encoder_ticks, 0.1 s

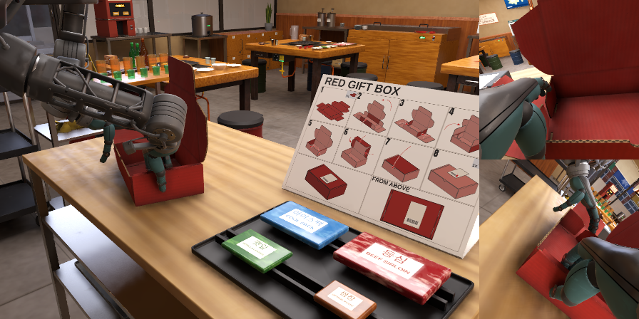R joints -44 42 13 106 87 -74 -120, 194 -369 863, 11 9 -99, -22 97 7, 4, tips 16 38 124, 22 57 123, 6 57 122, -11 44 56. L joints -14 -2 -86 83 -64 -88 128, 129 -161 871, 31 -30 -90, -86 -49 -14, 96, tips -29 14 106, 21 -130 107, 4 -130 108, -13 -130 105. Torso joints 531. Base. Camera 156 -1242 1262, 23 90 -37, 97 -25 -1
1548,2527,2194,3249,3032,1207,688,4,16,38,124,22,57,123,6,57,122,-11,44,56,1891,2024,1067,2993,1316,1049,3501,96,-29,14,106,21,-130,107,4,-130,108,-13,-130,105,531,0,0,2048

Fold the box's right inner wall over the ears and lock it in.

1544,2528,2167,3276,2948,1254,759,0,20,71,107,22,49,120,5,51,119,-10,43,56,1890,2029,1070,3001,1321,1050,3499,96,-28,14,107,20,-126,109,4,-130,108,-13,-130,105,530,0,0,2048
